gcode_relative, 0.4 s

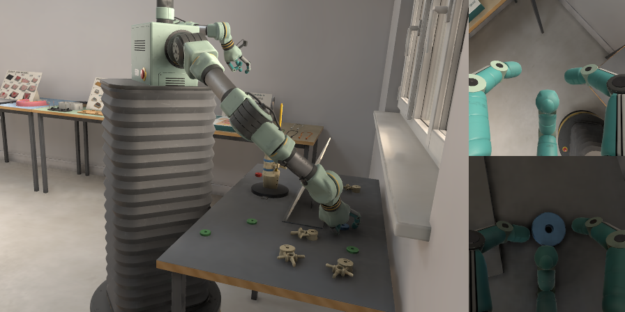R 423 -582 0, 59 26 -76, 15 -97 -20, 47, tips 0 -31 136, 37 22 147, 18 -11 95. L 525 328 437, 57 15 -81, 49 -85 19, 48, tips 0 32 139, 38 -22 146, 18 11 95. Base. Camera -434 -1434 523, 46 85 -25, 89 -46 5

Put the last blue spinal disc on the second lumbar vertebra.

T1 G91 G1 X0.0 Y0.0 Z0.0 A0.0 B0.0 C0.0 S40.1
T1 M100 (thumb) 0.0 7.1 -2.9
T1 M100 (index) -3.5 -2.4 0.5
T2 G91 G1 X0.0 Y0.0 Z0.0 A0.0 B0.0 C0.0 S48.5
